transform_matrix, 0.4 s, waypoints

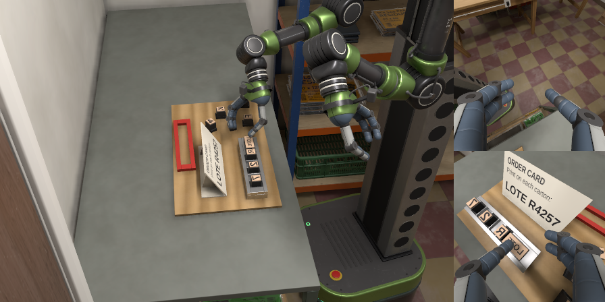R 487 -8 96, 50 34 -80, 58 -81 2, 50, tips 0 -34 145, 12 33 147, -12 33 147. L 319 390 321, -49 39 -78, 67 74 -5, 50, tips 0 34 145, 12 -33 147, -12 -32 147. Base. Camera 864 1147 1116, -20 -71 -68, -96 29 -2
right matrix: 0.641 0.584 0.499 0.487 0.474 -0.812 0.341 -0.008 0.604 0.018 -0.797 0.096; gripper: 0.050; thumb: 0.000 -0.034 0.145; index: 0.012 0.033 0.147; middle: -0.012 0.033 0.147
left matrix: -0.563 0.666 -0.489 0.319 0.545 0.744 0.386 0.390 0.621 -0.049 -0.782 0.321; gripper: 0.050; thumb: 0.000 0.034 0.145; index: 0.012 -0.033 0.147; middle: -0.012 -0.032 0.147
base: 0.000 0.000 0.000

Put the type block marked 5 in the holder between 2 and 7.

right matrix: 0.737 0.129 0.664 0.483 0.099 -0.992 0.083 -0.087 0.669 0.005 -0.744 0.086; gripper: 0.051; middle: -0.012 0.034 0.147
left matrix: -0.563 0.666 -0.489 0.319 0.545 0.744 0.387 0.390 0.622 -0.049 -0.782 0.321; thumb: 0.000 0.034 0.146; middle: -0.012 -0.033 0.147
